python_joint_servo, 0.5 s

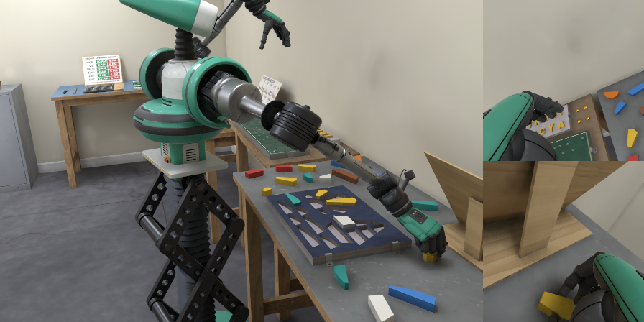R joints 42 83 -77 86 31 -45 124, 418 -617 867, 28 2 -96, 23 -97 4, 14, tips 15 27 124, 15 68 125, 6 43 74, -10 40 66, -21 39 59. L joints 100 48 -53 104 75 -108 48, 456 195 1358, 0 0 -100, -100 0 0, 96, tips 15 12 123, 21 -106 124, 4 -106 125, -13 -107 122, -28 -104 102. Torso joints 364. Base. Camera -534 -1379 1522, 44 84 -32, 88 -48 -5
right.servo_j([0.732, 1.453, -1.350, 1.499, 0.534, -0.783, 2.159])
right.gripper.move(0.014)
right.move_thumb(0.015, 0.027, 0.124)
right.move_index(0.015, 0.068, 0.125)
right.move_middle(0.006, 0.043, 0.074)
right.move_ring(-0.010, 0.040, 0.066)
right.move_little(-0.021, 0.039, 0.059)
left.servo_j([1.753, 0.843, -0.932, 1.823, 1.314, -1.891, 0.837])
left.gripper.move(0.096)
left.move_thumb(0.015, 0.012, 0.123)
left.move_index(0.021, -0.106, 0.124)
left.move_middle(0.004, -0.106, 0.125)
left.move_ring(-0.013, -0.107, 0.122)
left.move_little(-0.028, -0.104, 0.102)
torso.move(0.364)
base.move(0.000, 0.000, 0.000)

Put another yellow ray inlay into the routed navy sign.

right.servo_j([0.733, 1.457, -1.348, 1.503, 0.537, -0.786, 2.157])
right.gripper.move(0.009)
right.move_thumb(0.016, 0.031, 0.123)
right.move_index(0.015, 0.064, 0.124)
right.move_middle(0.006, 0.043, 0.072)
right.move_ring(-0.010, 0.040, 0.064)
right.move_little(-0.021, 0.039, 0.058)
